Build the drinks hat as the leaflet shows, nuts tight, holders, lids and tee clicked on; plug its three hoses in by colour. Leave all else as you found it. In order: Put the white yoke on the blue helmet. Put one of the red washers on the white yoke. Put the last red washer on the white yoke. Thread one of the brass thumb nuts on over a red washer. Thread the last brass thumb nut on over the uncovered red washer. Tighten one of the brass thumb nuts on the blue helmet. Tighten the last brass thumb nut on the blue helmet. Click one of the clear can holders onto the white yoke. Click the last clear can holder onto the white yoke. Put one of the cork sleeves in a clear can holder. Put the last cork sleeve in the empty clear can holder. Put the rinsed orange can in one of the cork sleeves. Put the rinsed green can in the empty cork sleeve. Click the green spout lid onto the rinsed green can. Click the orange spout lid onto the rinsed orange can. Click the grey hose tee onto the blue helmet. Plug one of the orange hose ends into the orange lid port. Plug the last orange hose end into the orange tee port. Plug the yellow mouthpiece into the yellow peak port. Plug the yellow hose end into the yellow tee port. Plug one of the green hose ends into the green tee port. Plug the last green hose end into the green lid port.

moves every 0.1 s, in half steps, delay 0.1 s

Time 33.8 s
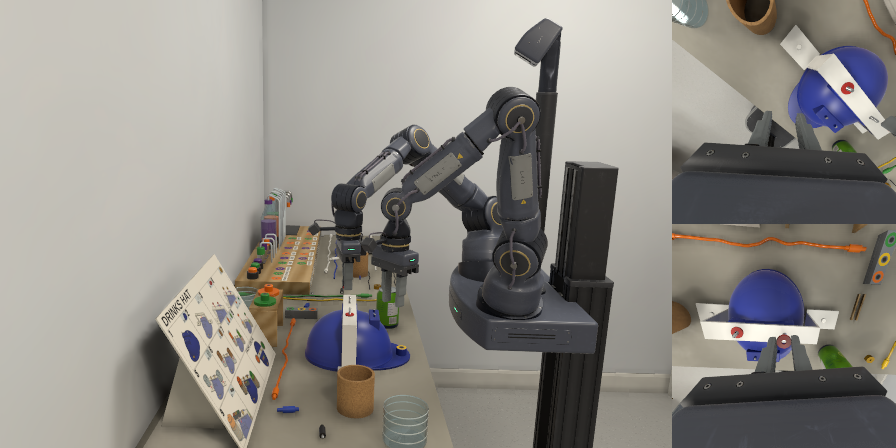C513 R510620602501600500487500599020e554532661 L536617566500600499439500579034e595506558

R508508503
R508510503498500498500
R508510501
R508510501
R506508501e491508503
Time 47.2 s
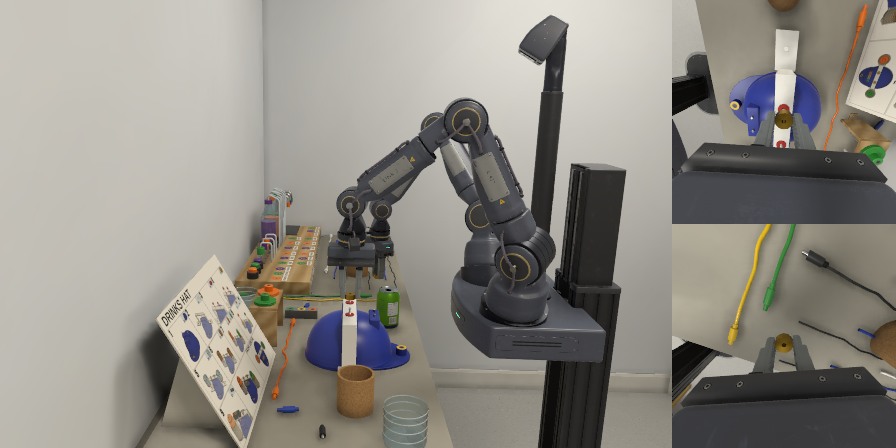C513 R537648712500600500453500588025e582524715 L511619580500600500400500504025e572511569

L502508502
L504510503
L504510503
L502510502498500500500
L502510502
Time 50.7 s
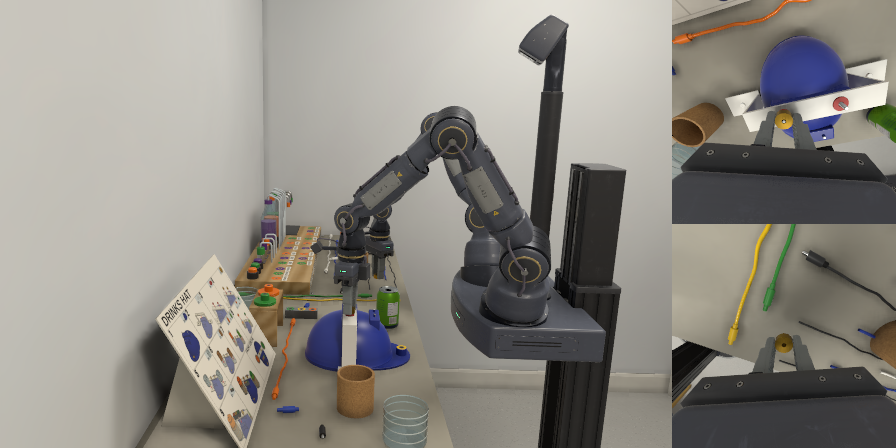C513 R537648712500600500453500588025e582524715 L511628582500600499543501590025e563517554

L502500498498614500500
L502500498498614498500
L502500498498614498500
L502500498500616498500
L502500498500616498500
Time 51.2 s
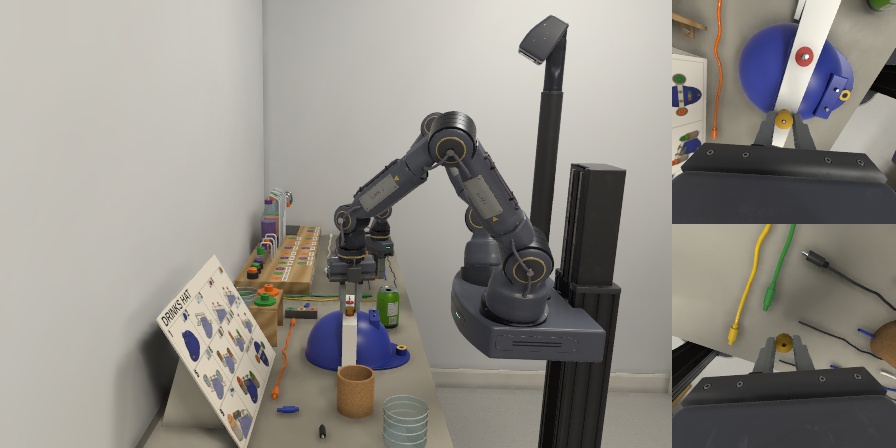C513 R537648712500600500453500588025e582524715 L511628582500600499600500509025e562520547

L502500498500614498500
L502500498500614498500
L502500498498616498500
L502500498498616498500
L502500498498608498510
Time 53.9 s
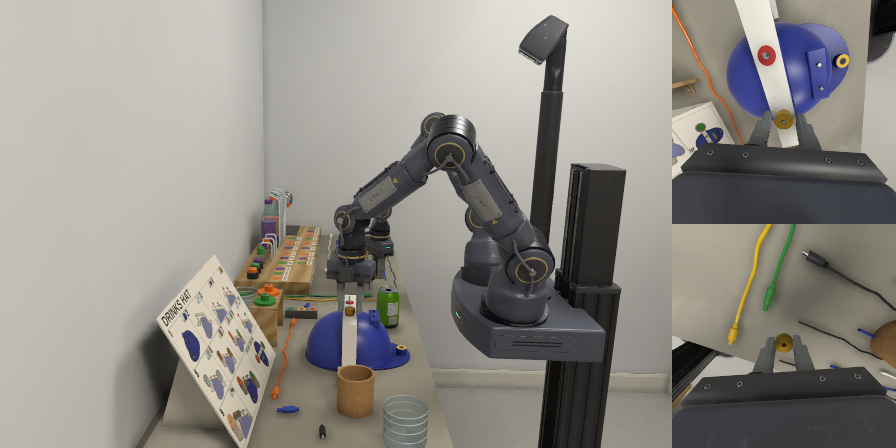C513 R537648712500600500453500588025e582524715 L511629582500600499597500477035e561522544

L504498499500388502500
L502498498500388500500
L502500498500386500500
L502500500500388500500
L502498500500386502500
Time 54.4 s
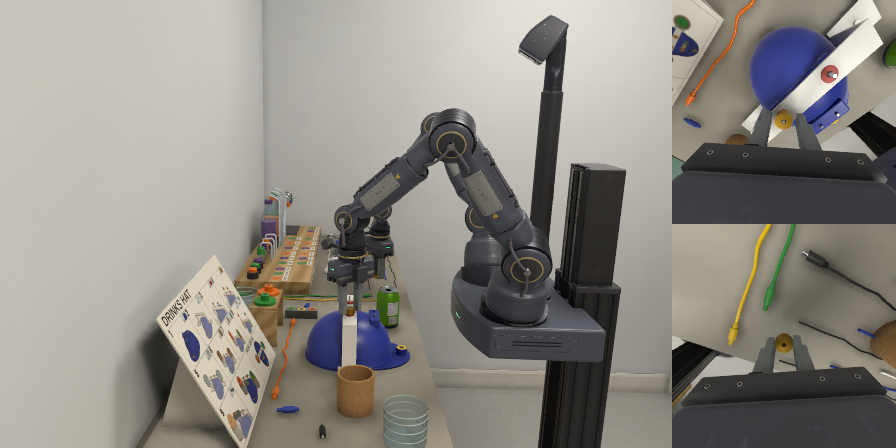C513 R537648712500600500453500588025e582524715 L512629582500600499571501570035e563518552

L500498498500388502500
L502498498502388502500
L502500498502388502500
L502500498502388500500
L502500498500388500500
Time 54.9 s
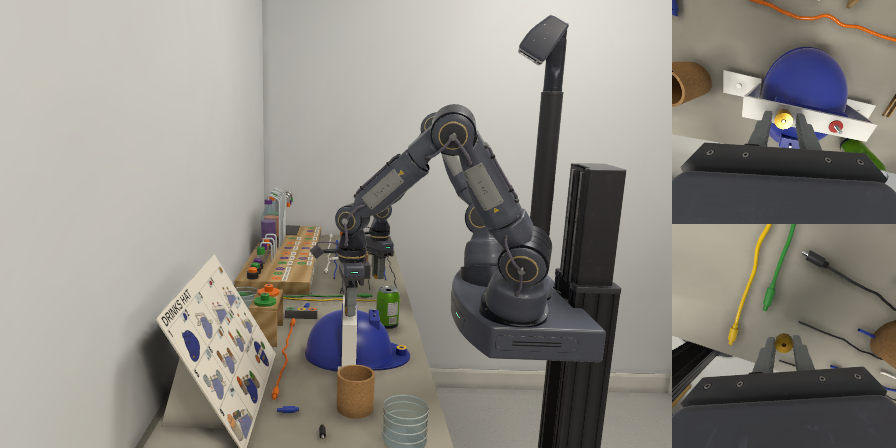C513 R537648712500600500453500588025e582524715 L512629582499600499478501598035e564516560

L502498498500386500500
L502498500500390502500
L502498500500388502500
L502500498500388502500
L502500498502386502500
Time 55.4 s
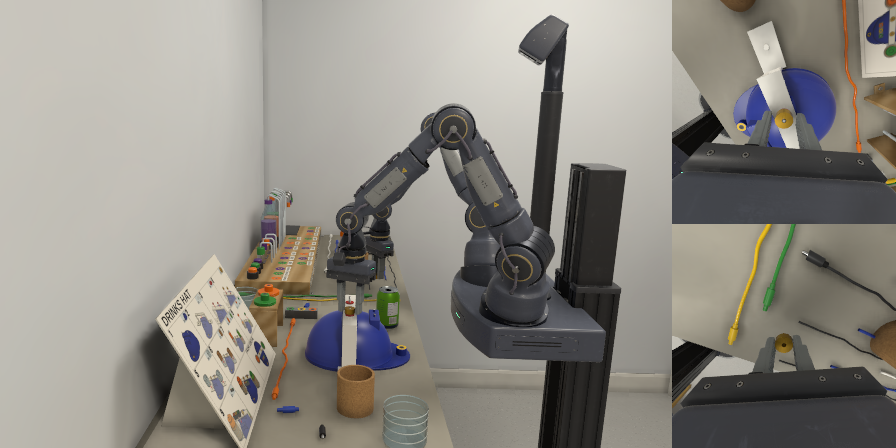C513 R537648712500600500453500588025e582524715 L512629582500600499405500533035e566514570

L502498498502388502500e505500533
L502498498500388500500
L500498498500396500500
L502500498500434502500
L502500498500472502500
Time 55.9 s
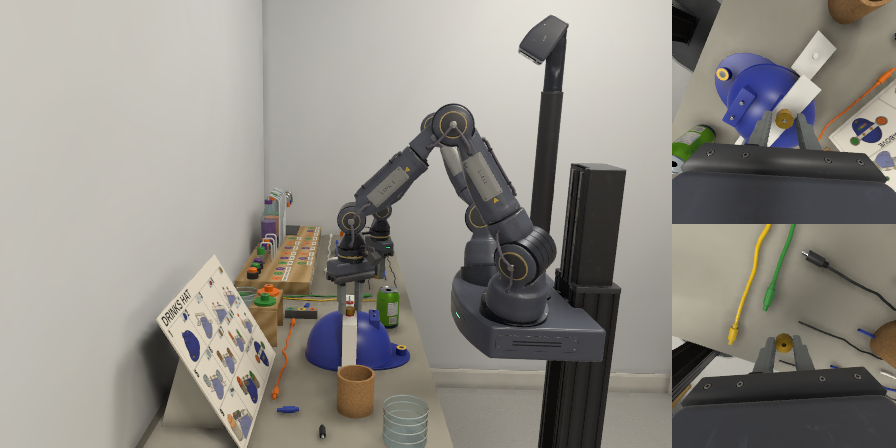C513 R537648712500600500453500588025e582524715 L511628582500600499419499441035e567515580

hold
L500498498500500500465
hold
hold
hold
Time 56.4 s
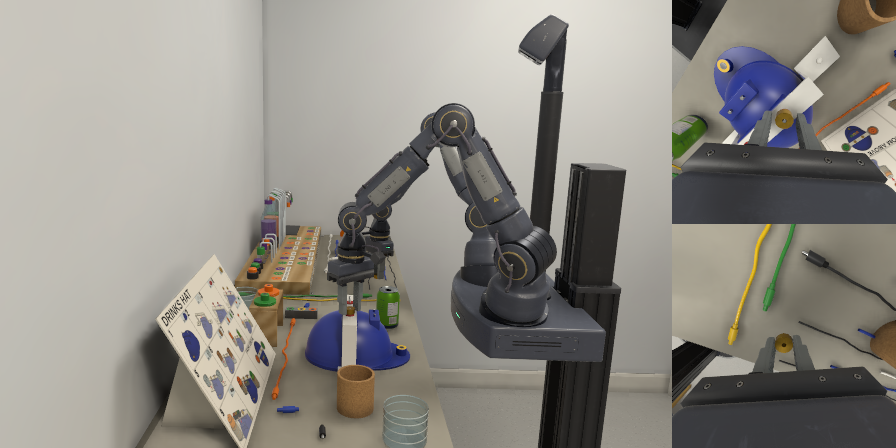C513 R537648712500600500453500588025e582524715 L511628582500600499422499437034e568515581

hold
hold
L504500499500508500500
L504500499500546498500
L504500499500586498500
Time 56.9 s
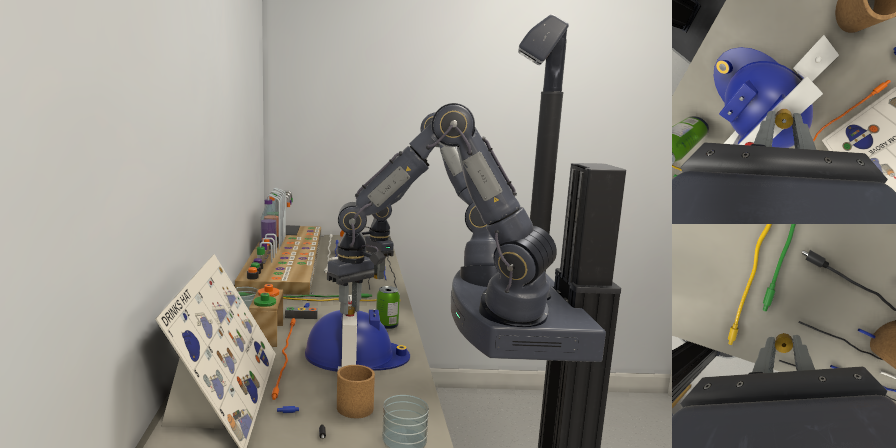C513 R537648712500600500453500588025e582524715 L511628582499600499419499441025e568515581

L504500499500608498500
L502500498500612498500
L502500498500614498500
L502500498500614498500
L502500498498612498500
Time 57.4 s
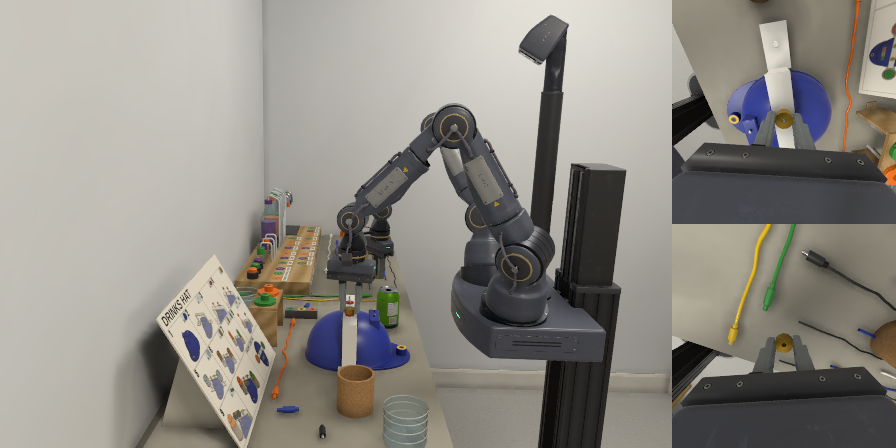C513 R537648712499600500453500588025e582524715 L511628582499600499406499533025e566514571

L502500498498614498500
L502500498498614498500
L502500500498614498500
L502500500498612498500
L502500500498612498500
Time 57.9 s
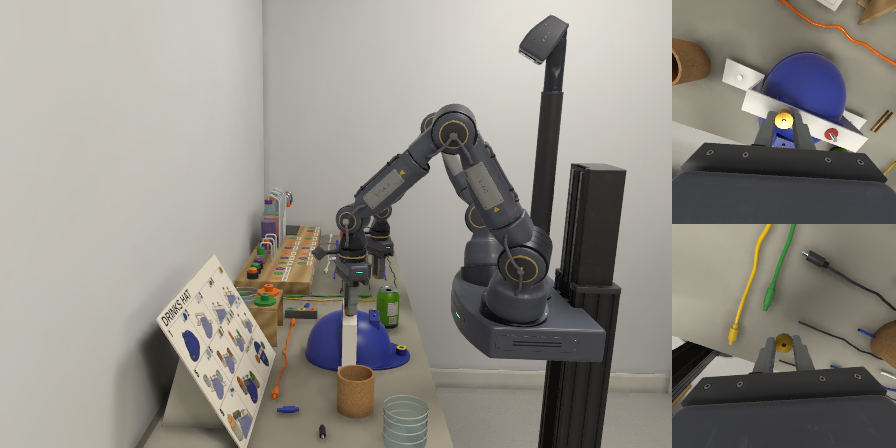C513 R537648712500600500453500588025e582524715 L512629582499600499478500598025e565515561

L502500500498614498500
L502500500498612498500
L502500500498614500500
L502500500500614500500
L502500500500612500500
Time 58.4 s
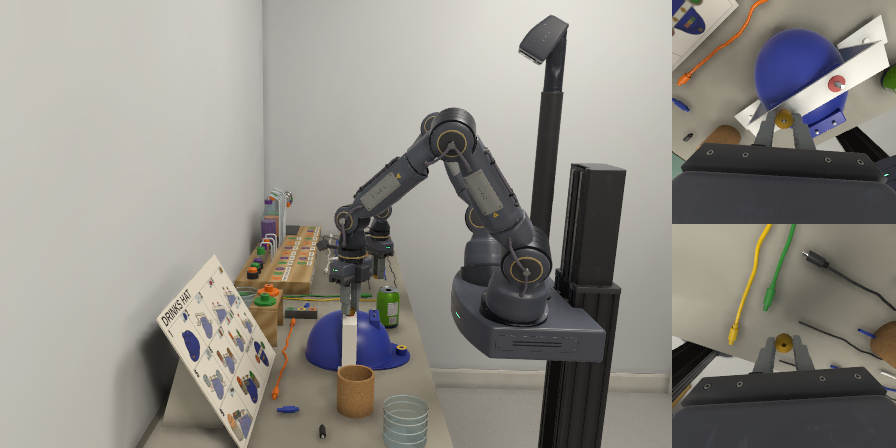C513 R537648712500600500453500588025e582524715 L512629581500600499564501577025e563518553

L502500500500612500500
L502500500500614498500
L502500500498614498500
L502500502500612498500
L502500502500610498500
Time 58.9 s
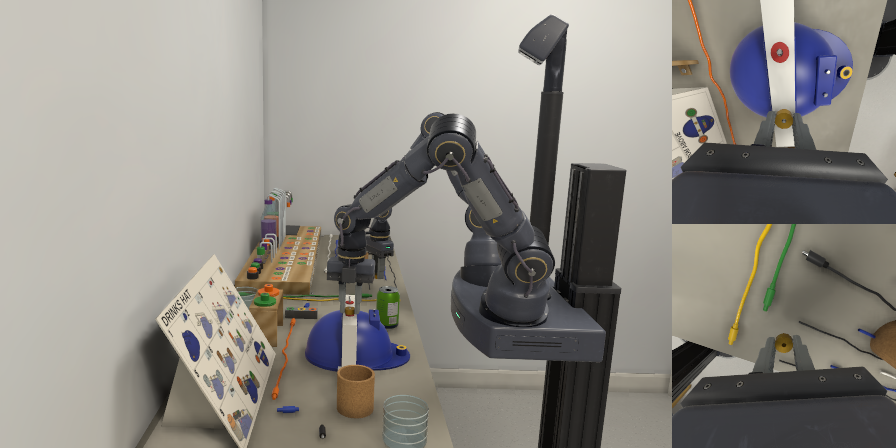C513 R537648712500600500453500588025e582524715 L511629581499600499597500475025e561521545

L504500501500612498500
L504500501500614498500
L504500501498614498500
L502500500498606498510
L502500500498566498500
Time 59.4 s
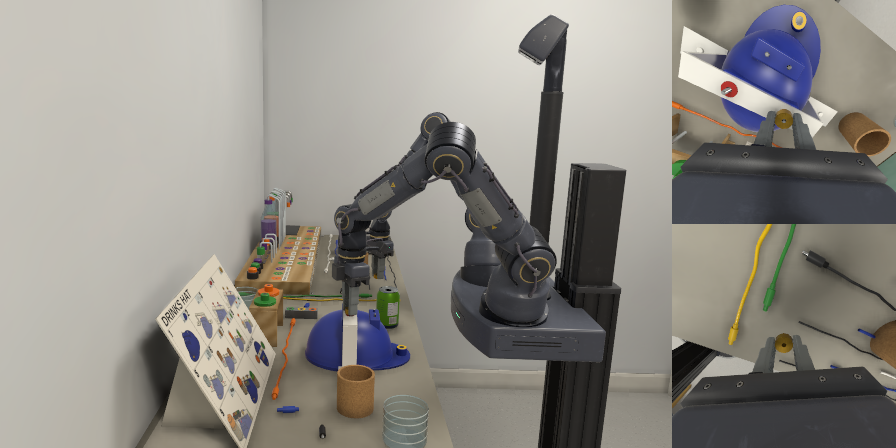C513 R537648712500600500453500588025e582524715 L511629582499600499531500405025e560525538

L502500500500528500500
L502500500
hold
hold
hold
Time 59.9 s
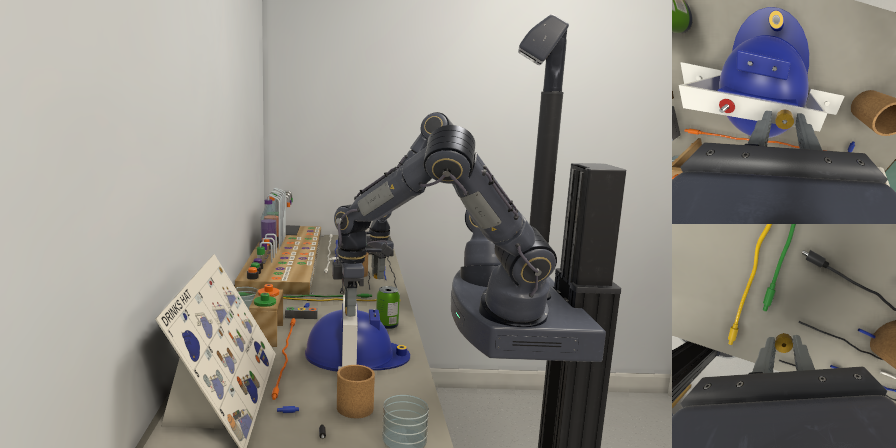C513 R537648712500600500453500588025e582524715 L511629582499600499511499401035e559527537

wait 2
L502498498500456500500
L502498498500410500500
L502498498500386500500
L502500498500388500500
L502500500500388502500
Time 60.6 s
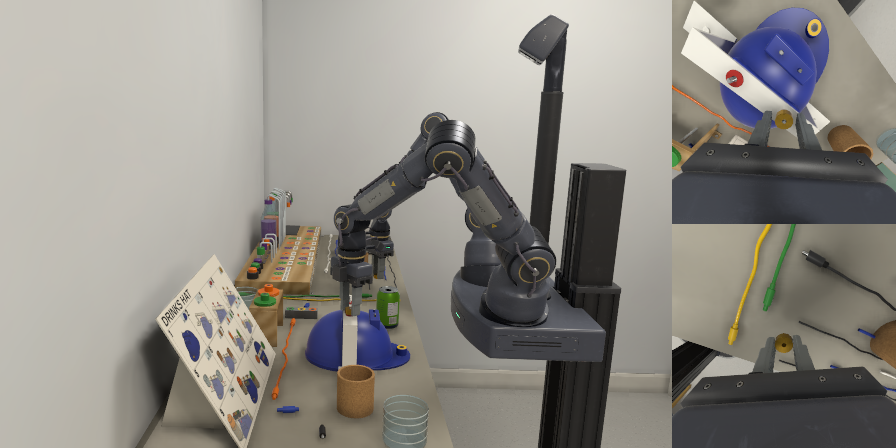C513 R537648712500600500453500588025e582524715 L512629582500600499566499425035e560524540

L502498500500388502500
L502498500500388502500
L502498498500386500500
L502498498502386500500
L500498498502388502500
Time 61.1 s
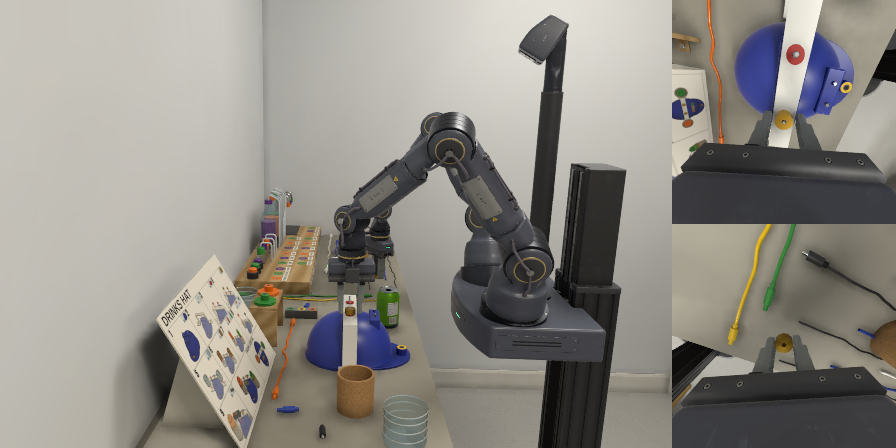C513 R537648712500600500453500588025e582524715 L512629582500600499600500507035e561520547

L502500498500386502500
L502498500500388500500
L502498500500388500500
L502498498500386502500
L502500498500388502500
